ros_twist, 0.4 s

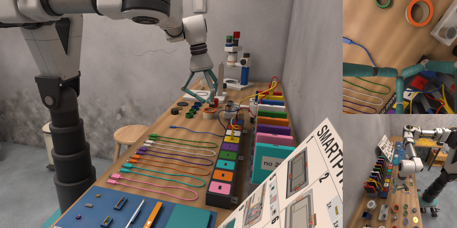R 518 142 86, 19 -1 -98, 98 -2 19, 7, tips 0 -11 167, 8 4 166, -9 5 166. Base. Camera 611 -766 409, -23 90 -36, 97 25 -1

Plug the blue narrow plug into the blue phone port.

twist: {linear: {x: -0.145, y: -0.024, z: -0.050}, angular: {x: -0.01, y: 0.67, z: 0.10}}
gripper: {position: 0.012}
thumb: {thumb_x: 0.000, thumb_y: 0.000, thumb_z: 0.000}
index: {index_x: 0.000, index_y: 0.000, index_z: 0.000}
middle: {middle_x: 0.000, middle_y: 0.000, middle_z: 0.000}
cmd_vel: {linear: {x: 0.000, y: 0.000}, angular: {z: 0.000}}
